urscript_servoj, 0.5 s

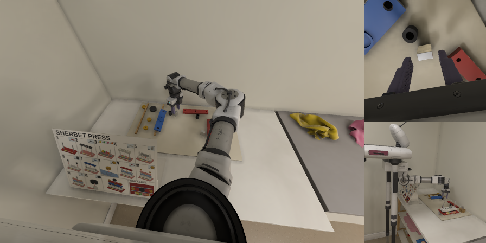R joints 23 93 -105 73 -82 76 -13, 844 126 863, 0 0 -100, 88 -48 0, 43. Torso joints 674. Base. Head 7 50. Camera 246 9 1461, 64 8 -77, 12 -99 0
servoj([0.4084, 1.6304, -1.8391, 1.2758, -1.4368, 1.3340, -0.2314])
rq_move(154)
set_torso([0.674])
set_base([0.000, 0.000, 0.0000])
set_head([0.1216, 0.8713])

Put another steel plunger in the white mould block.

servoj([0.4005, 1.5998, -1.8591, 1.2608, -1.4562, 1.3058, -0.2267])
